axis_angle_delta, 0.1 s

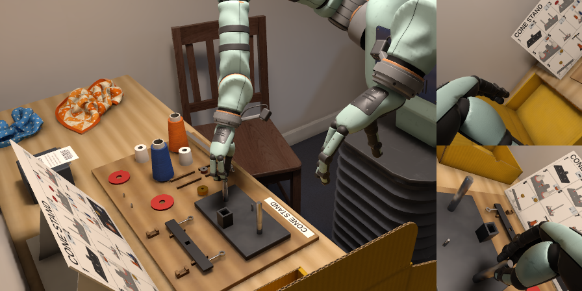R 513 -112 103, 0 2 -100, 85 53 1, 5, tips 12 30 105, 20 48 105, 5 48 105. L 499 269 360, 0 0 -100, -100 0 0, 81, tips 13 10 103, 18 -89 104, 3 -90 105. Base. Camera 892 671 747, -36 -76 -54, -88 46 -6

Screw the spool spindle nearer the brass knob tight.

right position: 0.2 0.1 0.0; rotation: -0.02 -0.01 -1.00 25.1; gripper: 0.0; thumb: 0.2 1.3 -0.5; index: -0.1 -0.6 -0.2; middle: 0.0 -0.5 -0.2
left position: 0.0 0.1 0.0; rotation: -1.00 0.05 0.02 0.1
base: 0.0 0.0 0.0
